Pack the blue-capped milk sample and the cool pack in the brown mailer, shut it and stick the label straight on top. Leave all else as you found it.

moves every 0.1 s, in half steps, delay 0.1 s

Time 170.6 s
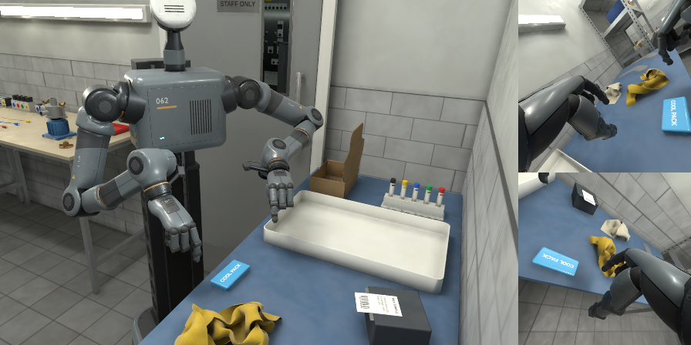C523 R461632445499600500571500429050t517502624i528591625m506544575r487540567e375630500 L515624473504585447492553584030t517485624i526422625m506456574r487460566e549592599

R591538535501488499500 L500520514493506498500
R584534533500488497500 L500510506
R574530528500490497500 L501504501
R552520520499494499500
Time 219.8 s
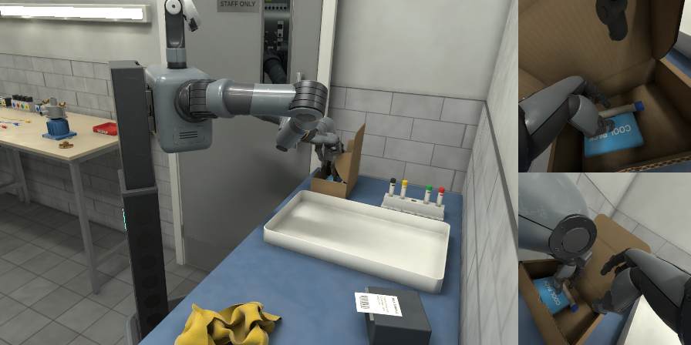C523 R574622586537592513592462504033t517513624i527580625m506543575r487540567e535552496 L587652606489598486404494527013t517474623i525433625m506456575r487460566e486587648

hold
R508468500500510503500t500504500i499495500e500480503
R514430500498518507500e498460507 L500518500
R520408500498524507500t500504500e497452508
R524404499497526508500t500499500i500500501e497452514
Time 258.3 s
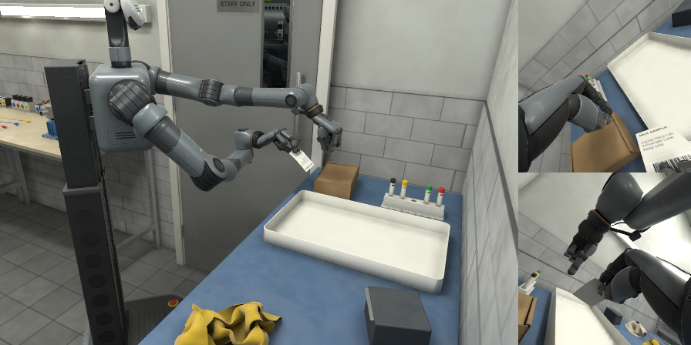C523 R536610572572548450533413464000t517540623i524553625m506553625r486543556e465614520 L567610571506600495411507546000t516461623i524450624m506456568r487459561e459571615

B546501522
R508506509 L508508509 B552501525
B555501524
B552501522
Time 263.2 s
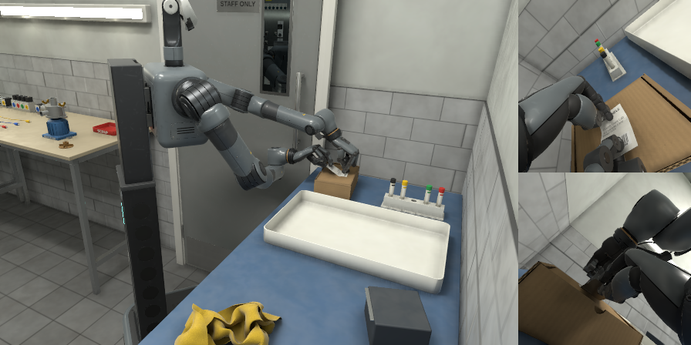C523 R573635603579547460545412484000t516540623i524552625m506553625r486543556e497622541 L590640596506600496407507536000t512450619i523463619m506455565r487458558e485585647

L500506500t506494499i500502499m500501500r500500501
L500506500499500499500t508481491i499515490m500500501
Lt507486495i499510494m500500498r500499499
Lt506494498i500504497r500499498
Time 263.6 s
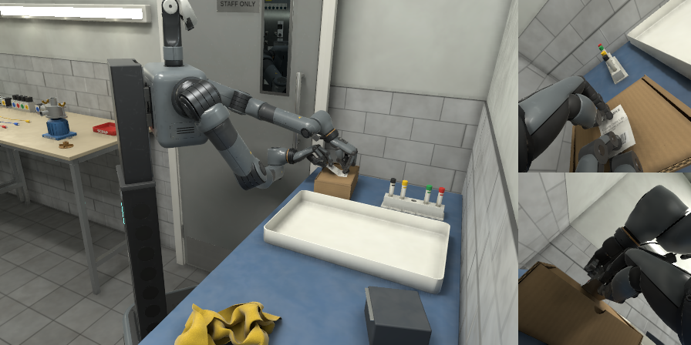C523 R573635603579547460544412484000t516540623i524552625m506553625r486543556e497622541 L590639596511599494408512536000t512450619i523461620m506455565r487458558e483587650

Rt501506498i500496498m500498499 Lt504502502i500496501m500500497
Rt500501500i500501500m500500501 L501508499t504507504i501492503r500500498
Rt500499500m500501500 Lt503506504m500501501r500501501
Rt500498500i500501500m500502500 Lt503506503m500501503r500501503
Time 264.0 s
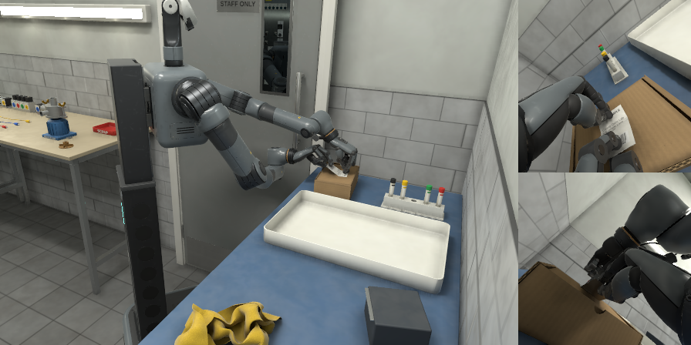C523 R573635603579547460544412484000t516540623i524553625m506553625r486543556e497622541 L590639596511599494408513536000t512450620i523459620m506454563r486457556e483587650

Rt500497500i500502500m500503499 Lm500502504r500502504
Rt500497500i500503500m500503500 Lt502506502i500495502r500501504
Rt500492500i501508500m500507500r500498504 L499510501m500501504r500501503
Rt501492500m500506500r500497506
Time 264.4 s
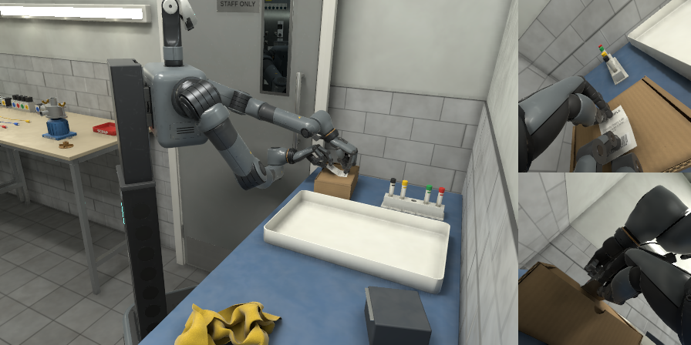C523 R573635603579547460544412484002t516537623i524555625m506556625r486543556e497622541 L590639596511599494408513536000t512450621i523457621m506455565r487459559e483587650

Rt501492500r500497507 Lt501506502
Rt501495500r500499506
R500502500r500500504
R497502503 Lt500506501
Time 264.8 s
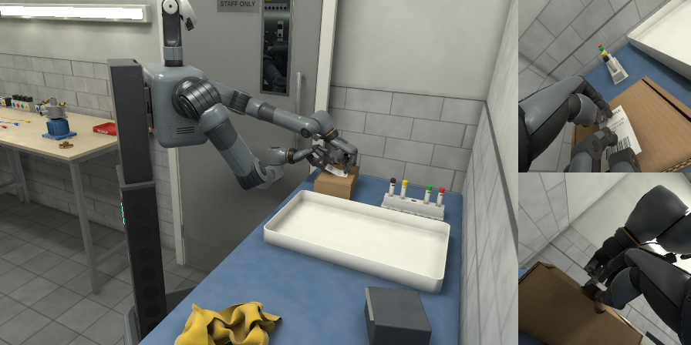C523 R573635603579547460544412484017t517528624i525561625m506562625r487540564e497622541 L590639596511599494408513536000t512450621i523457621m506455566r487459561e483587650

R491502505t500501500
R486500511r500500501 Lt500506502i501494503
R476498515t500502500 Lt500506502
R466498519t499503499 L500508503
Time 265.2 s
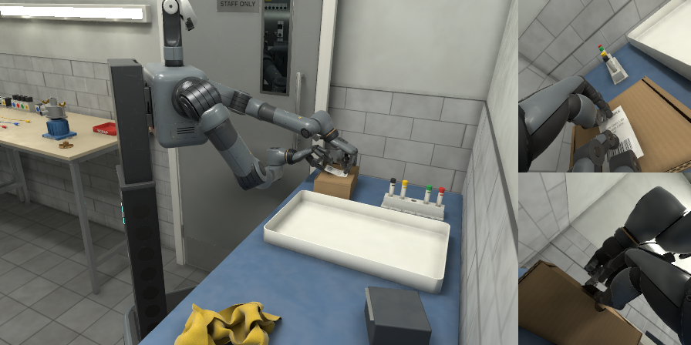C523 R573635603579547460544412484018t517527624i525562625m506562625r487540566e496623542 L590639596511599494408513537000t511451620i523457621m506456568r487459561e483587650

R456498523 Lt500504501
R450500523t499503499 Lt502500500i500502499
R450508523503500503500 Lt504489495i499513493
R460524522507498507500t500501500 Lt506478489i498522486m500500499r500499498
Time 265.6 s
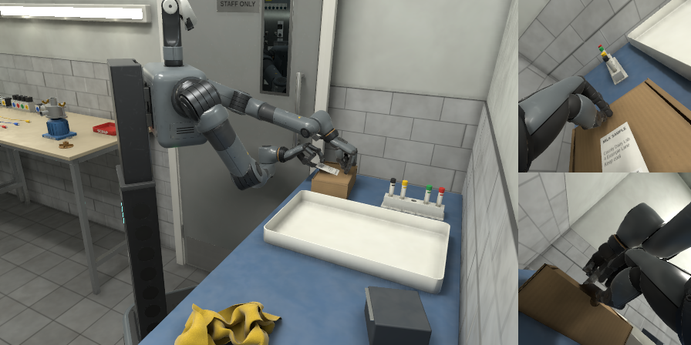C523 R563635608579547460544412484015t517530623i525562625m506562625r487540567e493624544 L590639596511599494408513536000t511453620i523455623m506456568r487459561e483587650

R473538518510498513500 Lt507478489i499520487m500500497
R487550512511496517500 Lt507481491i499516490m500500497r500499497
R497548508511496514500t500500501 L500504500t507484492i499511493m500500498r500499497
R508538503510498510500t500499501 L500506500m500500498
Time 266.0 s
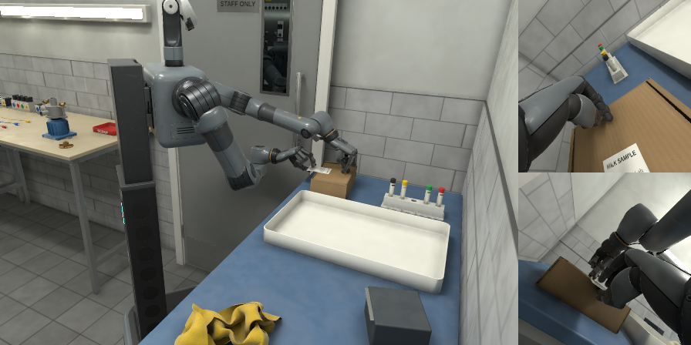C523 R556643611575556465552417480013t517532623i525562625m506562625r487540567e488626546 L590640596511599494408512536000t511447618i522465617m506454567r487458559e483587650

R518526496506498506500i500499500m500499500 Lt508484492
R524518491t501504499i500497499m500497499r500500499 Li499512492
R523510489r500500497 L501506499t506491497i499506496m500500497r500499498
R519506493t501503499 L501508499t507485493i499512491
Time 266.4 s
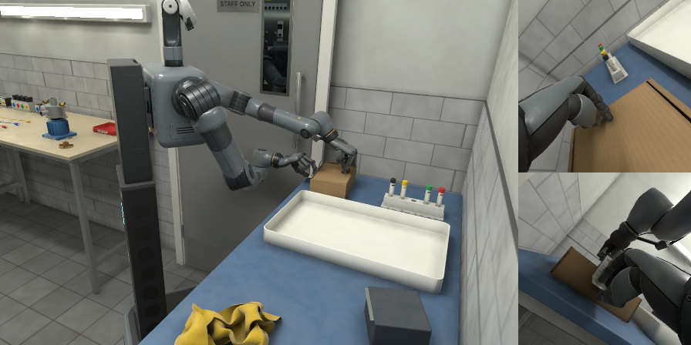C523 R559649611573561469556421477013t517531624i525561625m506561625r487540566e487626546 L590640597511599494408513536000t511446617i523465618m506453567r486457557e483587650

Rt500500499m500499500r500500497 Lt508485493m500501498r500500499
R509506495t500499500i500501500r500501498
R507506496 L501508501i499512492r500500501
Rt500501500i500499500 L501510501r500500501
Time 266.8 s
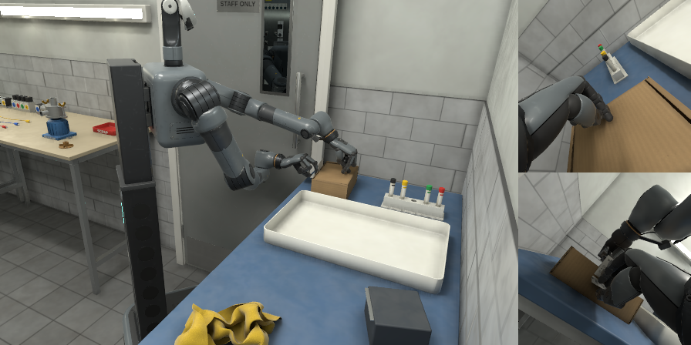C523 R561649611573560469556420477010t518533623i525559624m506560624r487540563e488626546 L590640596511599494408513536000t512445617i523465617m506452565r486457555e483587649

Rt500503499r500500499 Lt508486493
R506506497499500499500t500504499m500498499
R504502499496500490500r500500499 L503512500
R503500500492500483500m500498499
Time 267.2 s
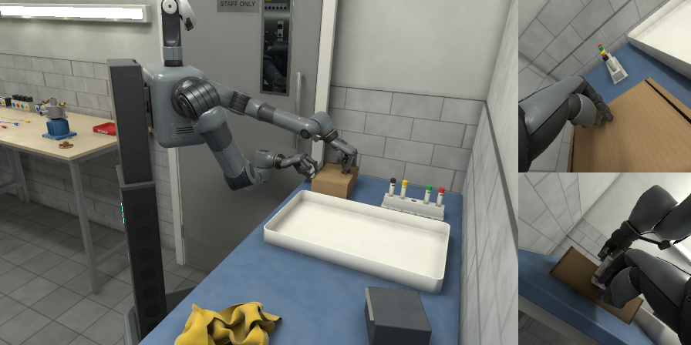C523 R561649611574560469555420477010t518533623i525559624m506560624r487541562e488626546 L590640596512599493408513536000t512445617i523465618m506452566r486457556e483587649

R504500499491500479500t500504499i500498499 L501510501
R506502500489500477500t500505499m500499500r500500499
R506504497491500479500t500505499i500498500m500498500
R506504497493500484500t500506499i500498500r500501498
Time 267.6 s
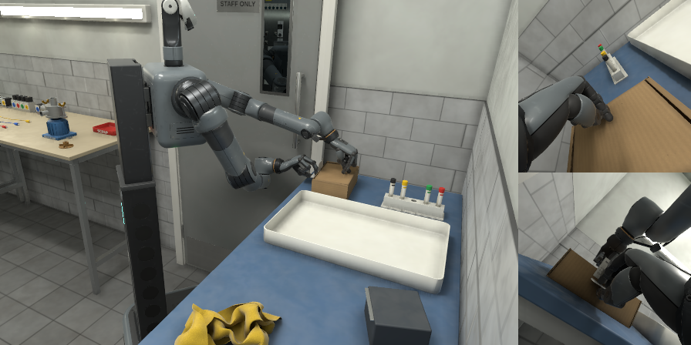C523 R561648611582545465542411483006t517535622i524557623m506558623r487541561e489625549 L590640596511599493408513536000t512445617i523465618m506452566r486457556e483587649

R506502497t501505499i500498500m500498499r500501498
Rt501506499i500497499m500497499r500501498
R503502500i500496499m500496499r500501498
Rt501505499
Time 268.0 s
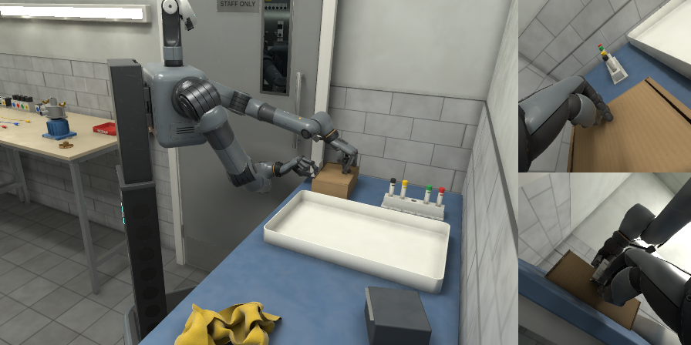C523 R561648611585538464536408486000t517540621i524556624m506556623r487542559e489624550 L590640596511599493408513536000t512445617i523465618m506452566r486457556e483587649

Rt501506498i500495499m500496499r500500498
Rt501507498i500495499r500500499
hold
hold
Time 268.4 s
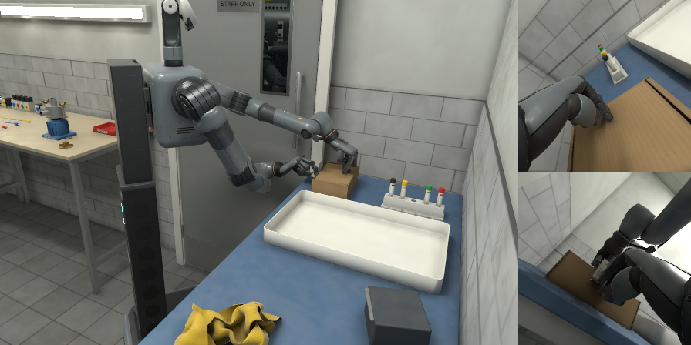C523 R561648611585538464536408486000t517540622i524555624m506555623r486543557e489624550 L590640596511599493408513536000t512445617i523465618m506452566r486457556e483587649

Ri500495498m500496498
Rt501507497i500494498
R501502499
R500500500
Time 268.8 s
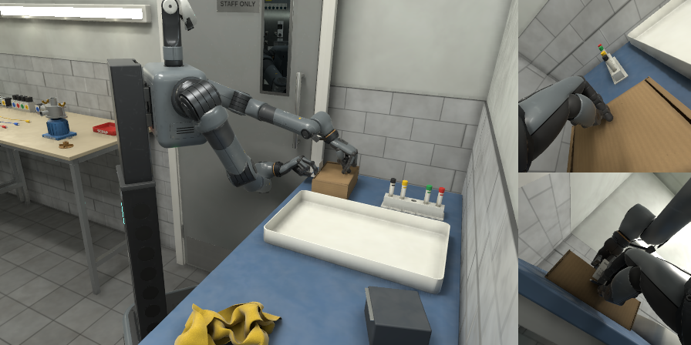C523 R561648611585538464536408486000t517540622i524555624m506555623r486543557e489624550 L590640596511599493408513536000t512445617i523465618m506452566r486457556e483587649

R499500501m500496499
R496498504t501506498
R491498505
R489498505
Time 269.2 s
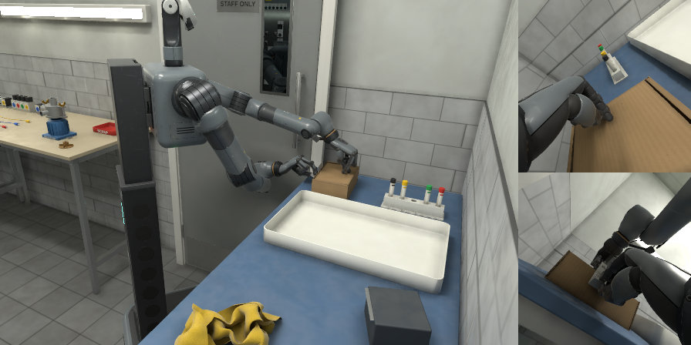C523 R560648611585539464536408486000t517541621i524554624m506553623r486543557e489624550 L590640596511599493408513536000t512445617i523465618m506452566r486457556e483587649

R487498507
R486496508
R487496507
R489496505
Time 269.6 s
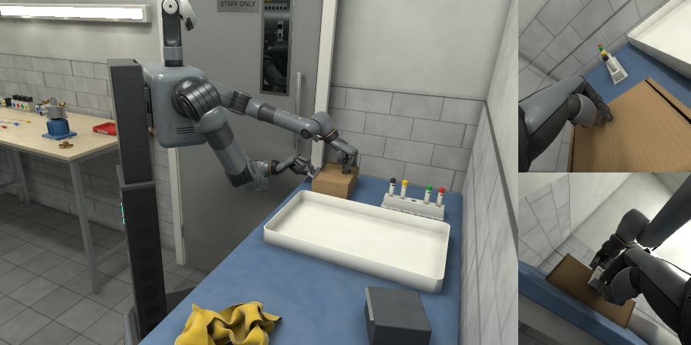C523 R557647613585539464536408486000t517541621i524554624m506553623r486543557e488625551 L590640596511599493408513536000t512445617i523465618m506452566r486457556e483587649

R493498504
hold
hold
hold
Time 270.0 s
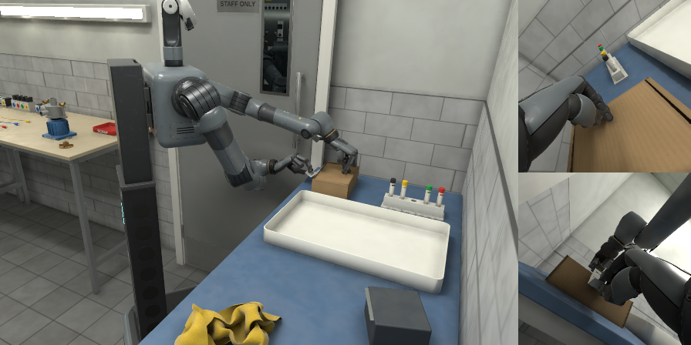C523 R556647613585539464536408486000t517541621i524554624m506553623r486543557e487625551 L590640596511599493408513536000t512445617i523465618m506452566r486457556e483587649

hold
hold
R503502500
hold
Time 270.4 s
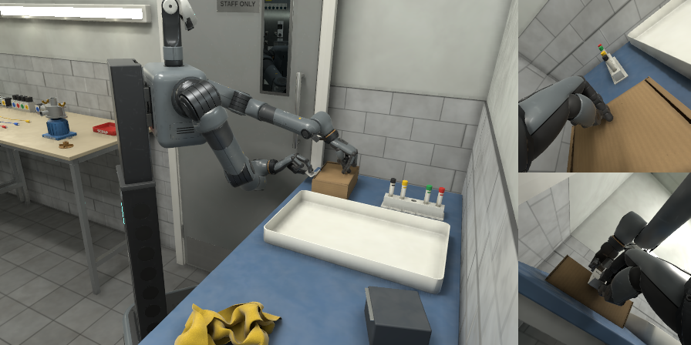C523 R556647613585539464536408486000t517541621i524554624m506553623r486543557e487625551 L590640596511599493408513536000t512445617i523465618m506452566r486457556e483587649

hold
R501494501 L500502503t507486493
R501484501 L500492503501500501500t506490496i499507495m500502500r500501501
R499470501 L503476503503504503500t505504502i500493503m500501502r500502505
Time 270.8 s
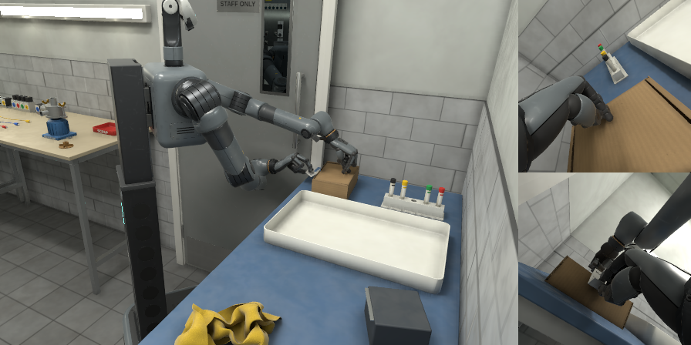C523 R556646613585539464536408486000t517541621i524554624m506553623r486543557e487625551 L590640596511599494408512536000t512446617i523465618m506453566r486457556e483587649

R496458501 L507458504501512504500t503517505i501483505m500503505r500501507
R499446499503500503500 L512446513504520507500t502520505i502479506m500502505r500502509
R507440493503500506500 L519444517507526510500i502479506m500501504
R520444489503500509500 L521446516508528511500i501482506m500501505
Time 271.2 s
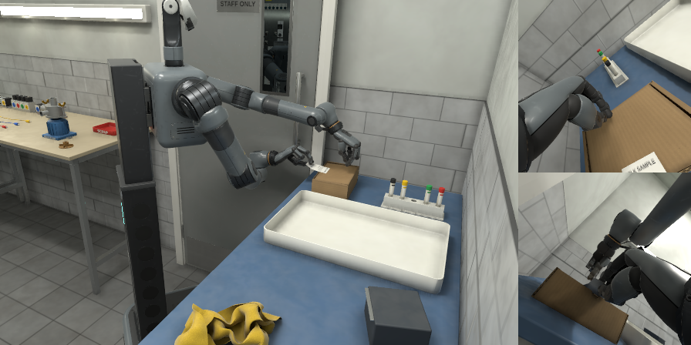C523 R556636613584541464538409485000t517541621i524554624m506553623r486543557e489625548 L592631599506600496412507547000t512456620i523454621m506455570r487459564e486581649

R534454481503500509500 L517456512505526511500t505507502
R550470474 L510470507504520507500t503503501
R562486466501500501500 L504482504504512504500
R560496467 L501492504501506501500
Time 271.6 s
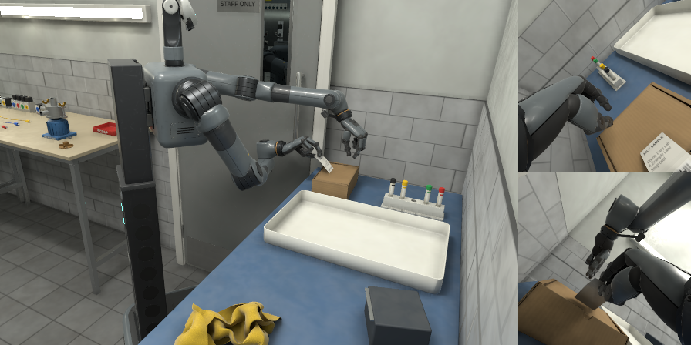C523 R564628609582545465542411484000t517541621i524554624m506553623r486543557e494624543 L595622601499600499421500561003t516467624i525440625m506456575r487460566e490569636

R552498473
R536500482 L500500503
R521500491
R510498496
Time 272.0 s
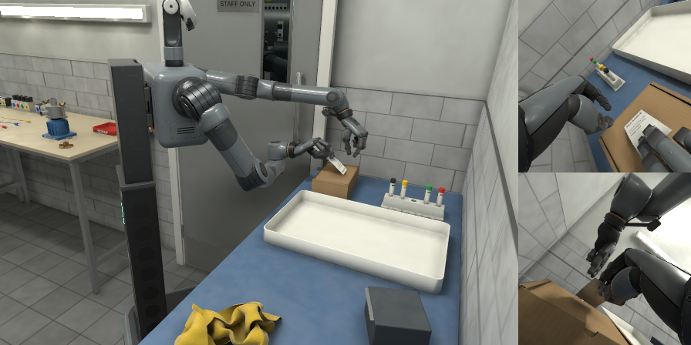C523 R574627604582546465543411483000t517541621i524554624m506553623r486543557e497622539 L595622601498600499422500562003t516468624i525440625m506456575r487460566e491567633

R503498497
hold
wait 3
R497500500
hold
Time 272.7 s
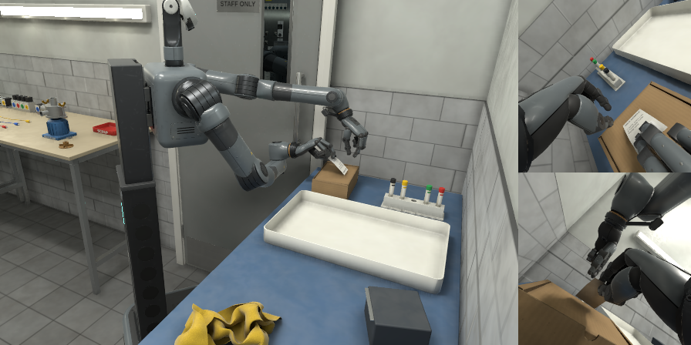C523 R575627603582546465542411483000t517541621i524554624m506553623r486543557e498622539 L595622601498600499422500562003t516468624i525440625m506456575r487460566e491567633

R497500500
hold
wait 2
Lt505498500i500495501m500500501
Lt528487497i503473501m500501515r500501507
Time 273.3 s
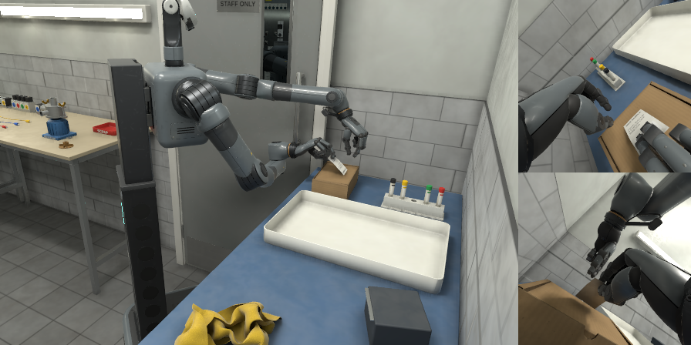C523 R575627603582546465542411483000t517541621i524554624m506553623r486543557e498622539 L595622601498600499422500562003t516468624i525440625m506456575r487460566e491567633

Lt546470485i506443491m500471545r500491533
Lt546454469i507435480m500419543r497450552
Lt522446458i506445472m500398515r492407532
Lt497455463m500421487r492408501
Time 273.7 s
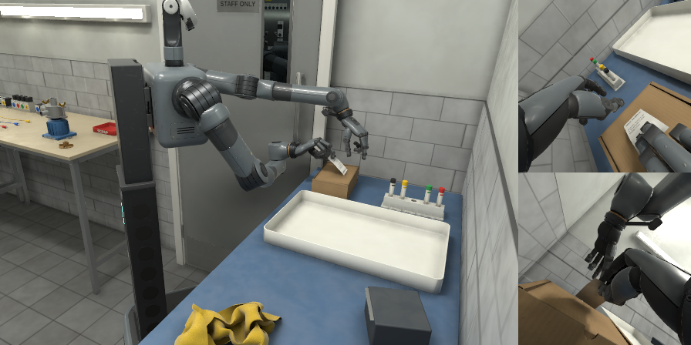C523 R575627603582546465542411483000t517541621i524554624m506553623r486543557e498622539 L595622601498600499422500562016t562443612i530389620m506431619r487452600e491567633

Lt488473479
Lt493492495i500500501m500492493
Lt497506505i497523519m500519511r500504503
Lt493521511i494555529m500566515r504542518
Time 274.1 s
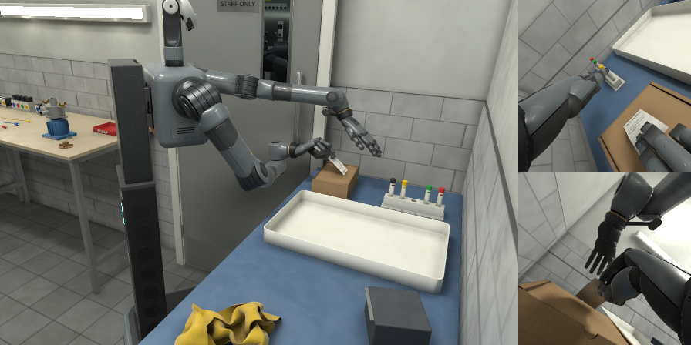C523 R575627603582546465542411483000t517541621i524554624m506553623r486543557e498622539 L595622601498600499422500562027t562400576i533359599m506353607r479361602e491567633

Lt483534511i492576523m500596485r508586501
Lt471544502i493571507m500579459r507588464
Lt470539495m500540457r504556448
Lt480524494r501517461
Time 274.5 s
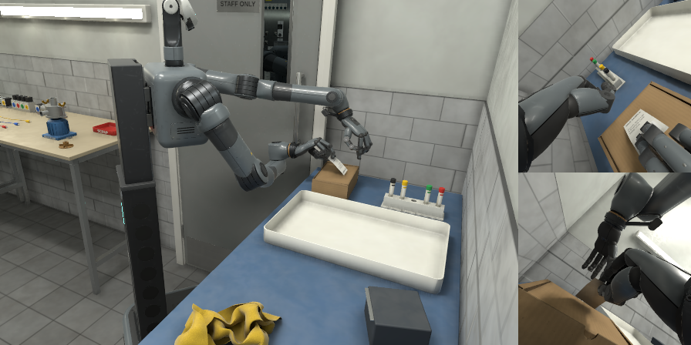C523 R575627603582546465542411483000t517541621i524554624m506553623r486543557e498622539 L595622601498600499422499562000t546430588i525432628m506447601r486443606e491567633

Lt489509495i500504499m500502493
Lt490503493i500496501m500500495r500500496
R501504499 L500500500501498501500t491503494
R503512500 L499502499501494501500t491504496
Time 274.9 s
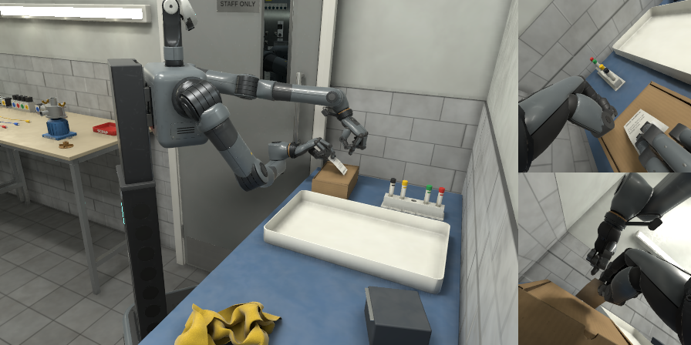C523 R575627603582546465542411483000t517541621i524554624m506553623r486543557e498622539 L595622601499600499422500562000t535453587i523461621m506456578r487460567e491567633

R501518501 L494508497503490500500t492503494i501491503e498514541
R497520503 L492514497506484500500t492504496e493518548
R493520504 L487520495508478500500t492504495i501489505e495516541
R490520504 L485524490508472500500t493504496i501488505
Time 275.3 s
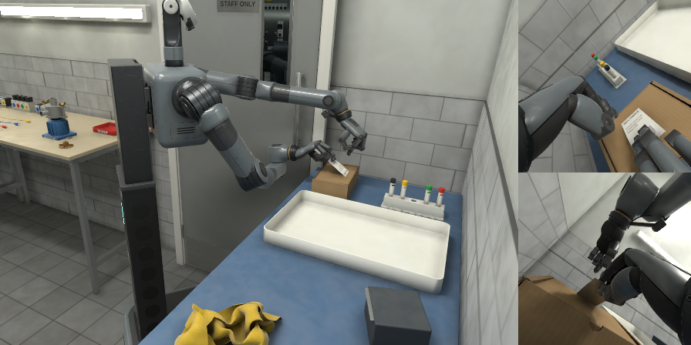C523 R575631603582546465542411483000t517541621i524554624m506553623r486543557e497623539 L594623601498600502417497556000t534456586i523464619m506456575r487460567e490569638

R491518503t500506499m500496498 L483528488510470502500t493504496
R493516501 L483528488511470500500t493505496i501487505
R496512501 L485528493510470499500t494504497i501486506
R499508501i500494498 L486526494508472500500t494504496
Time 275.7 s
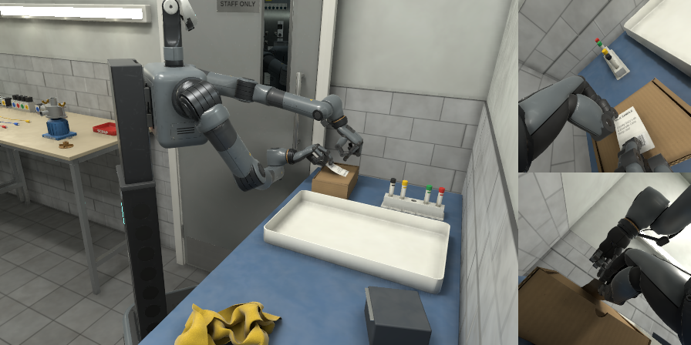C523 R574634604582545465542411483000t517541622i524554624m506553623r486543557e496623540 L591628599496600508408493539000t534457585i522465618m506456575r487460567e489572643

R499504501 L487526495507478502500t494505496i501485506
L490526498504484502500
Rt501507497i499493497 L493522498503488500500t495505496
L494514500
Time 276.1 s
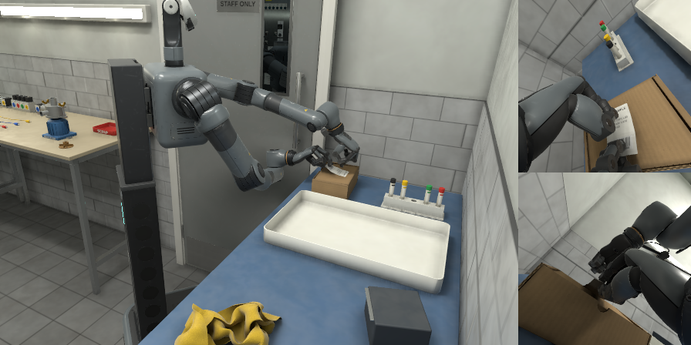C523 R573636604582545465542411483000t517541622i524554624m506553623r486543557e495624541 L588634598494599513403491521000t535457585i522465618m506456575r487460567e489575641

L499508501501498501500t495505495
hold
Lt495504496
Lt495505495
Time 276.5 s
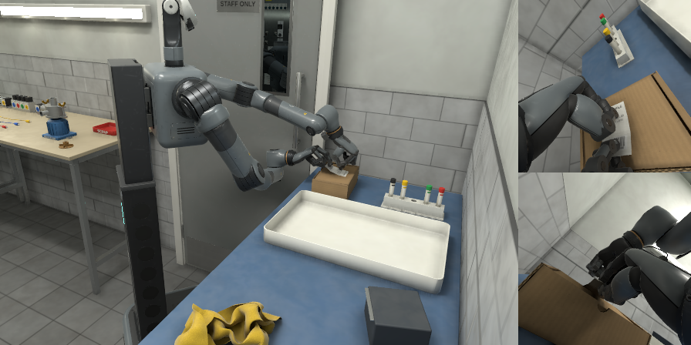C523 R573636604582546465542411483000t517541622i524553624m506553623r486543557e495624541 L588637599493599514402491516000t535457585i522465618m506456575r487460567e489576640

Lt495504496
Lt494504495i501485506
L500500500t495503497
L503506497i501493502
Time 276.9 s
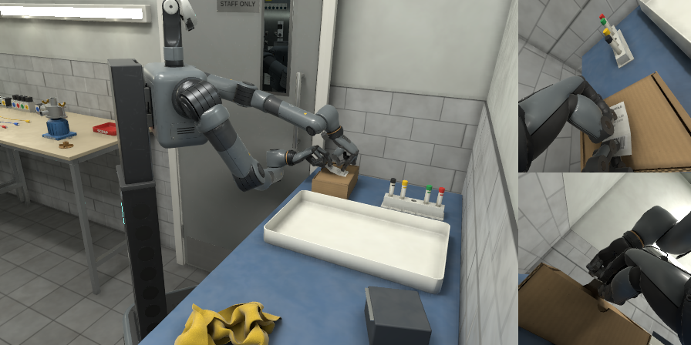C523 R573636604582546465542411483000t517541622i524553624m506553623r486543557e495624541 L588637599493599514402491517000t531459581i523455623m506456575r487460567e489576640

L507510496i501493502
L507512496t500503498
L506512497t499502498
L501512499i501494502
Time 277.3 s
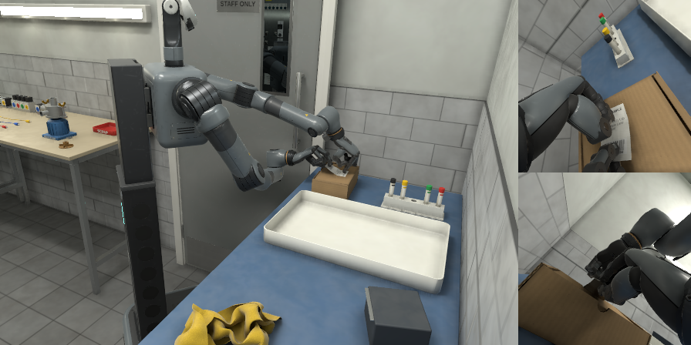C523 R573636604582546465542411483000t517541622i524553624m506553623r486543557e495624541 L589639598493599514402491517000t529459582i523453624m506456575r487460567e489576637

Li501494502
L499508499
Lt499501498
L499510499
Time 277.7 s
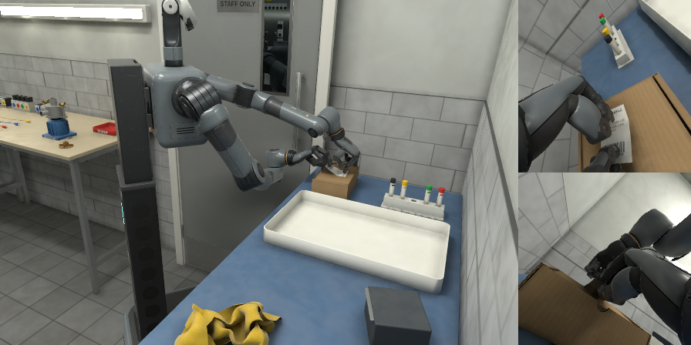C523 R573636604582545465542411483000t517541622i524553624m506553623r486543557e495624541 L589639598493599514402491517000t529459582i523456623m506456575r487460567e489576636

Li501493502
Lt500501497
hold
hold
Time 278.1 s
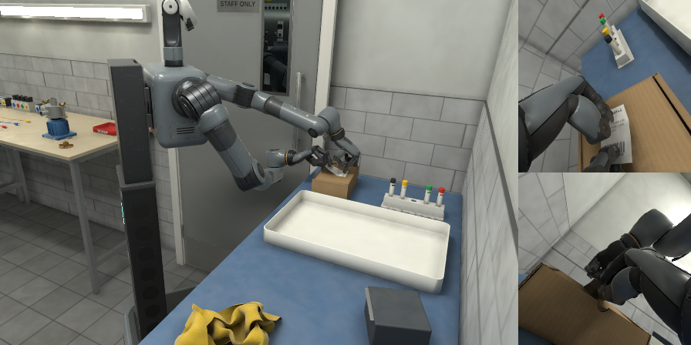C523 R573636604582546465542411483000t517541622i524553624m506553623r486543557e495624541 L589639598493599514402491517000t528459582i523456623m506456575r487460567e489577636

Rt501504499i500497499m500498499 Li501492503
Rt500501500i500499500m500499500
Rt500499500i500501500m500501500 Lt500500497
Rt500498500i500502500m500502500 Lt499500497i501491503
Rt500498500i500503500m500503500 Lt498498497
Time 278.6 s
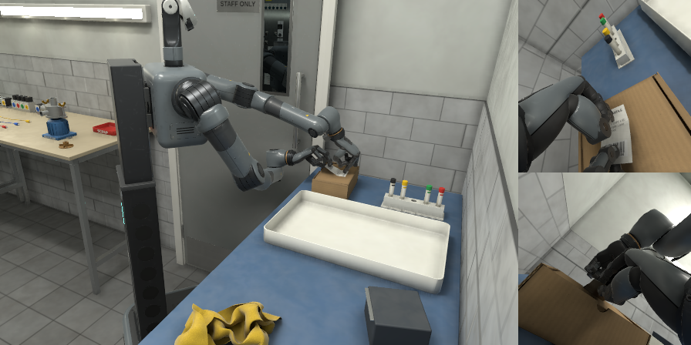C523 R573636604582545465542411483000t517539622i524554624m506554624r486543557e495624541 L589639598493599513402491517000t529459582i523455623m506456575r487460567e489576636

Rt500497500i500503500m500504500 Lt497498498
Rt500497500i500503500 Lt498498498
Rt500497500
Rt500498499
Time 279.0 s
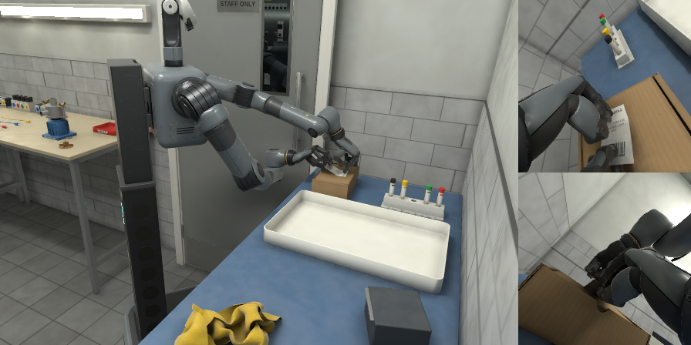C523 R573636604582545465542411483005t517536622i524557624m506558623r486543557e495624541 L589639598493599513402491517000t526458581i523455623m506456575r487460567e489576636

Lt500499499
R500502500
R496500501 Li501491503
R493500504t500501500
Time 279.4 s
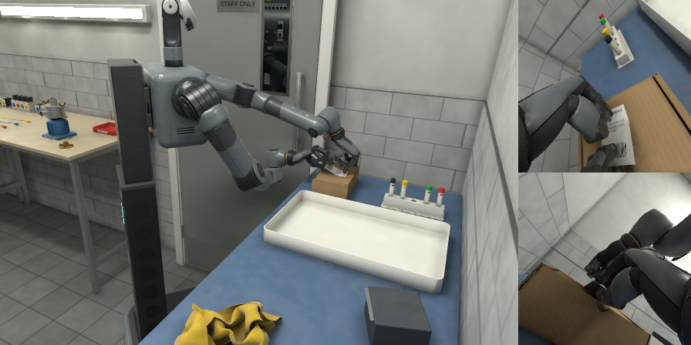C523 R573636604582545465542411483008t517534622i525558624m506558624r486543557e495624541 L589639598493599513402491517000t526457581i523455623m506456575r487460567e489576636

R503500500t500502500
L497510500i501490503
Rt500503500
Li501490503
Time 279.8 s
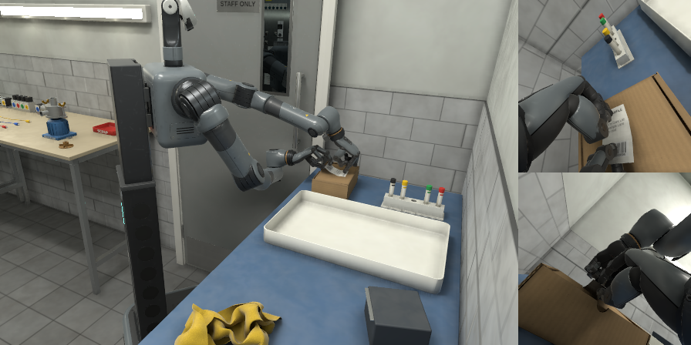C523 R573636604582545465542411483007t517535622i525558624m506558624r486543557e495624541 L589639598493599513402491517000t526457581i523454623m506456575r487460567e489576636

hold
hold
L501510499
R500502500 Li501489503
